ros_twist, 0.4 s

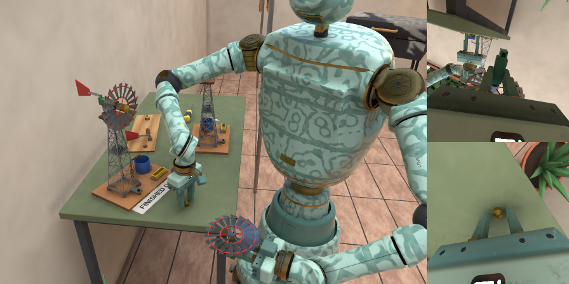R 445 -168 21, 0 -1 -100, 98 20 -1, 36. L 481 87 53, 35 -94 -4, 94 35 -2, 21. Base. Camera 923 502 729, -57 -64 -51, -75 66 0

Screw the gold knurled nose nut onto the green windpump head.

right_twist: {linear: {x: 0.000, y: -0.001, z: -0.010}, angular: {x: 0.00, y: 0.00, z: 0.00}}
right_gripper: {position: 0.036}
left_twist: {linear: {x: 0.000, y: 0.000, z: 0.000}, angular: {x: 0.00, y: 0.00, z: 0.00}}
left_gripper: {position: 0.000}
cmd_vel: {linear: {x: 0.000, y: 0.000}, angular: {z: 0.000}}
